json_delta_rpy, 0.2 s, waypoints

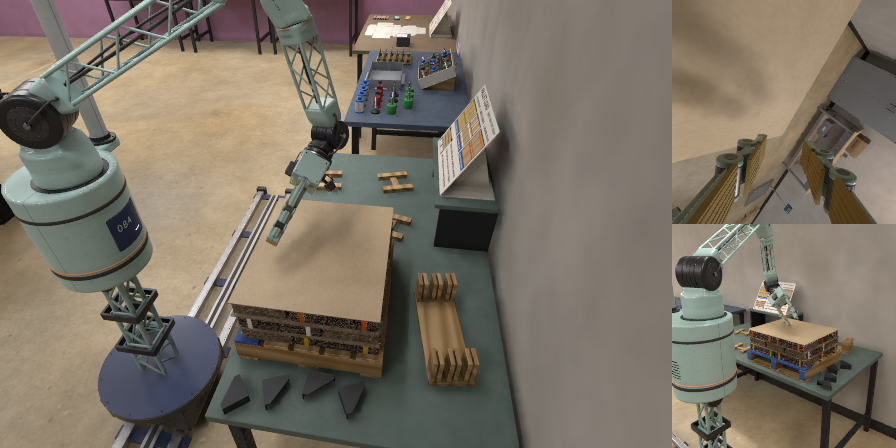R 614 -22 339, -32 -79 -52, 32 -61 72, 52. Base. Camera 939 -824 1055, -15 76 -63, 99 17 -3

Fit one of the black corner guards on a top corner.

{"arm": {"position": {"x": 24.8, "y": -26.2, "z": 0.0}, "rotation": {"roll": 16.7, "pitch": 6.2, "yaw": -2.3}, "grip": 0.33}, "base": {"forward": 0.0, "left": 0.3, "turn_left": 0.0}}
